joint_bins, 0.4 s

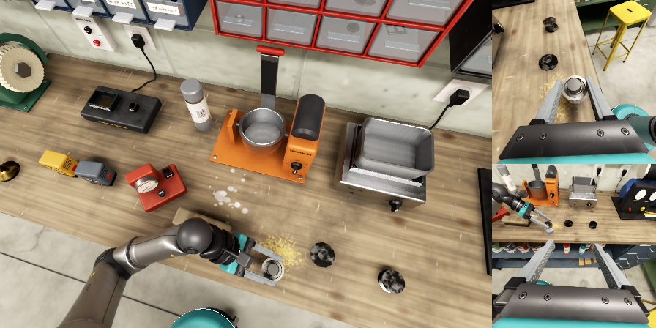R joints 59 44 -24 137 -93 82 18, 347 -25 294, 40 73 -56, 88 -48 -1, 80. L joints -20 33 37 133 -110 80 -24, 344 289 75, 66 -37 -65, -49 -87 -1, 46. Torso joints 295. Camera 305 282 728, 2 41 -91, 99 -15 -5

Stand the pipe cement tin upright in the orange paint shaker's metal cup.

128 128 128 128 128 128 128 255 128 128 127 128 128 128 128 0 128
